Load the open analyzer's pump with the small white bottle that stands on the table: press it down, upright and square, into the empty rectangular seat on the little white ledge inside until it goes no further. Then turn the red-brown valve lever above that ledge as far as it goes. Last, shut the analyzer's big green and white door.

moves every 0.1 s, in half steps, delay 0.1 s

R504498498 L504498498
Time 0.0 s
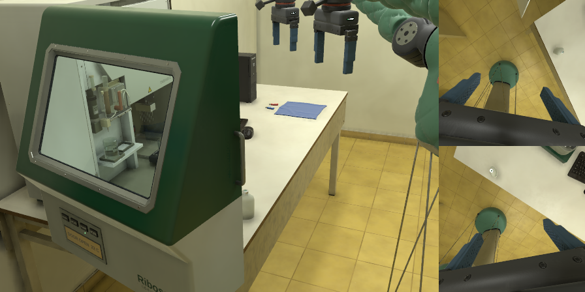C524 R547574622500600500466500594110e622525723 L559563506500600500466500594110e605524390

R494510496498496502500
R480530489496488504500
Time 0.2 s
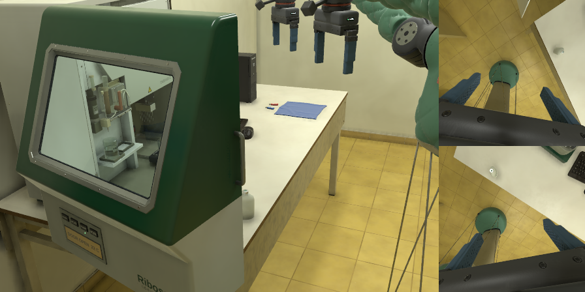C524 R547574622500600500466500594110e622525723 L559563506500600500466500594110e605524390

R465554482492482506500
R449572476488476507500
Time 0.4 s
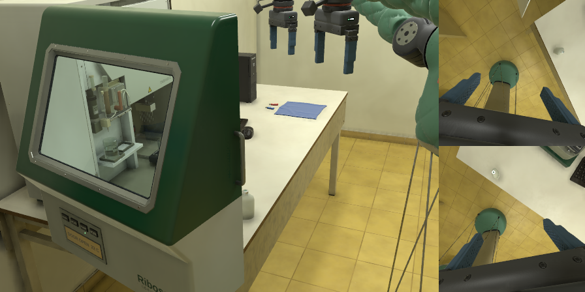C524 R544579620499600498461502592110e620528724 L559563506500600500466500594110e605524390

R443580473488472507500
R443584471488470509500
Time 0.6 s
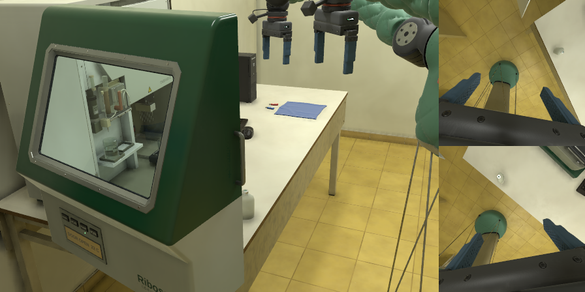C524 R537587618497600493453505588110e615535724 L559563506500600500466500594110e605524390

R445582471486472509500
R447580470486472509500
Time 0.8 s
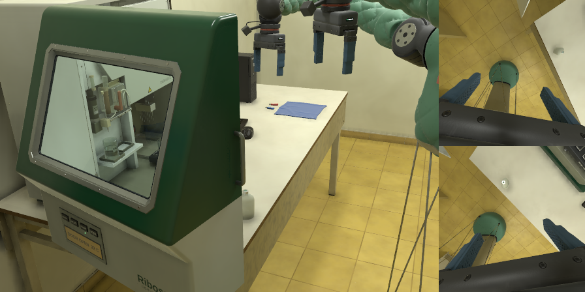C524 R531596615495599487443508582110e609543724 L558563506500600500466500594110e605524390

R447580472485472511500
R449584474485472511500
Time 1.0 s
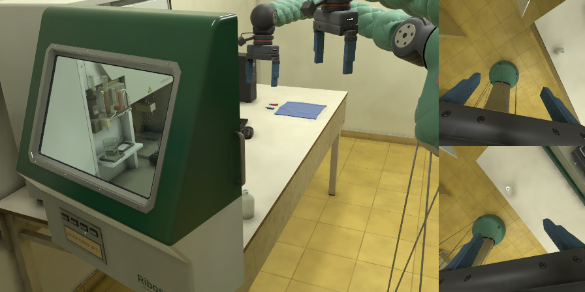C524 R525605612494598482435510575110e604552724 L559563506500600500466500594110e606524390

R453584476488472509500
R459584476488470509500
